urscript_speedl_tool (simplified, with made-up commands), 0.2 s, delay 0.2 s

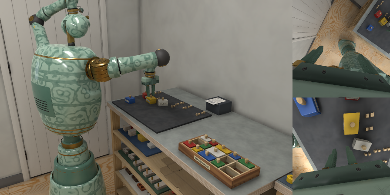R 24 579 1645, 2 100 0, 82 -1 58, 28. L -458 195 1775, 6 100 7, 78 0 -63, 110. Base. Camera 680, 0 34 94, 100 1 0

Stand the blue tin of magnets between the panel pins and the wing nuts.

right: speedl(in_tool([0.234, -0.105, 0.000, 0.02, 0.01, -0.04]), a=5)
right: rq_move(189)
left: speedl(in_tool([0.000, 0.000, 0.000, 0.00, 0.00, 0.00]), a=5)
left: rq_move(0)
set_base([0.000, 0.000, 0.00])
